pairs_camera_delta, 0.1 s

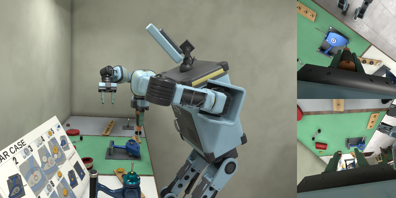R -250 18 1411, 9 93 -37, 96 2 29, 48. L -47 116 1146, -6 98 20, 43 20 -88, 32. Base. Camera 540, 7 -98 -19

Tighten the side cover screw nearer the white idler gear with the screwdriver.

R: position x=+0 y=+0 z=+0 | L: position x=+0 y=+2 z=+0 rotation rx=-1.5 ry=+27.0 rz=+5.3 grip=-32
